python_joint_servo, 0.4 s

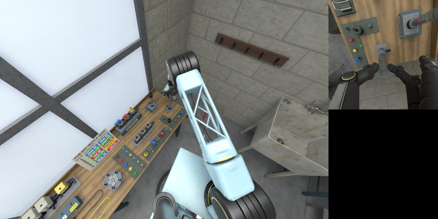R joints -47 69 -13 77 24 35 -42, 666 501 192, 1 4 -100, 42 90 4, 20, tips 0 -23 174, 30 103 173, 0 21 177, -30 103 173. Torso joints 856. Base. Head 27 59. Camera 1 234 1172, 46 23 -86, 45 -89 0
arm.servo_j([-0.827, 1.202, -0.233, 1.350, 0.426, 0.605, -0.740])
arm.gripper.move(0.020)
arm.move_thumb(0.000, -0.023, 0.174)
arm.move_index(0.030, 0.103, 0.173)
arm.move_middle(0.000, 0.021, 0.177)
arm.move_ring(-0.030, 0.103, 0.173)
torso.move(0.856)
base.move(0.000, 0.000, 0.000)
head.move(0.464, 1.031)

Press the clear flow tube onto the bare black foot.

arm.servo_j([-0.818, 1.199, -0.221, 1.363, 0.431, 0.577, -0.752])
arm.gripper.move(0.005)
arm.move_thumb(0.000, 0.011, 0.157)
arm.move_index(0.030, 0.102, 0.174)
arm.move_middle(0.000, -0.032, 0.144)
arm.move_ring(-0.030, 0.102, 0.174)
head.move(0.462, 1.031)
